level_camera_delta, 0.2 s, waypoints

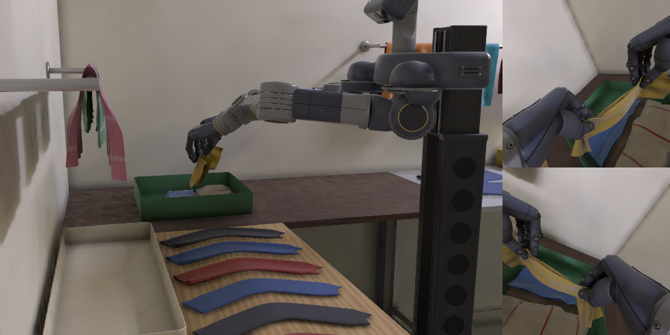R -150 289 1836, -27 93 -26, -95 -30 -9, 0, tips 15 36 125, 20 50 126, 3 51 126, -12 46 122, -27 49 109. L -160 291 1688, -21 93 30, 91 30 -28, 0, tips 15 -36 125, 24 -50 126, 4 -49 126, -13 -47 122, -27 -49 109. Base. Camera 468, 0 19 98, 100 0 0

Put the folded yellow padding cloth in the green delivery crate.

R473500501500499500500t502521492i500488495m501494497r500501500l500500500 L484501501501491502500t502478492i497512495m500506497r500499500l500500500 B500500500
